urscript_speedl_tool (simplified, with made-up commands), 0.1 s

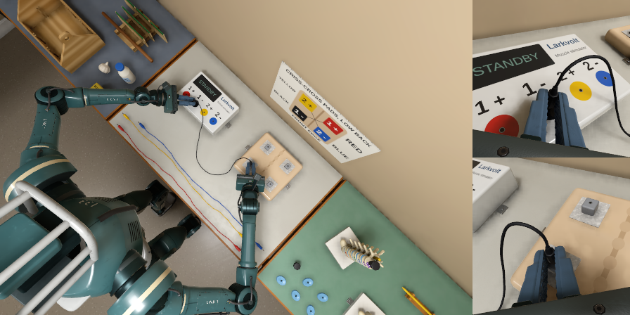R 65 1090 127, 6 61 79, 100 0 -8, 11. L -190 1091 411, 87 48 8, 9 0 -100, 10. Base. Camera 1177, 0 99 15, 100 0 0

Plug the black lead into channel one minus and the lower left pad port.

right: speedl(in_tool([-0.012, -0.002, 0.007, 0.00, 0.00, 0.00]), a=5)
right: rq_move(255)
left: speedl(in_tool([-0.013, 0.001, 0.003, 0.00, 0.00, 0.00]), a=5)
left: rq_move(255)
set_base([0.000, 0.000, 0.00])
